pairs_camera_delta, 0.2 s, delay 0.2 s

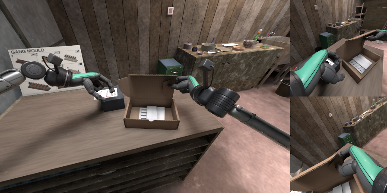R 111 -52 472, -73 0 68, 57 -54 62, 1, tips 15 42 121, 23 57 124, 5 59 127, -10 42 56, -22 42 51. L -158 -10 446, 59 71 39, -36 66 -65, 39, tips 15 -19 124, 24 -74 125, 6 -74 126, -10 -40 66, -21 -39 60. Base. Head 6 32. Camera 423, -1 -78 -63

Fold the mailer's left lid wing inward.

R: position x=+0 y=+7 z=+8 rotation rx=-1.1 ry=+0.5 rz=+0.4 grip=-1 thumb thumb_x=+3 thumb_y=+19 thumb_z=-9 index index_x=-2 index_y=-11 index_z=-4 middle middle_x=+0 middle_y=-17 middle_z=-8 ring ring_x=+0 ring_y=+0 ring_z=+0 little little_x=+0 little_y=-1 little_z=+0 | L: position x=-4 y=-28 z=+27 rotation rx=-4.9 ry=-8.6 rz=-14.3 grip=-1 thumb thumb_x=+0 thumb_y=+0 thumb_z=+0 index index_x=+0 index_y=+0 index_z=+0 middle middle_x=+0 middle_y=+0 middle_z=+0 ring ring_x=+0 ring_y=+0 ring_z=+0 little little_x=+0 little_y=+0 little_z=+0 | base forward=+0 left=+0 turn_left=+0.0 | head pan=-0.1 tilt=+0.0
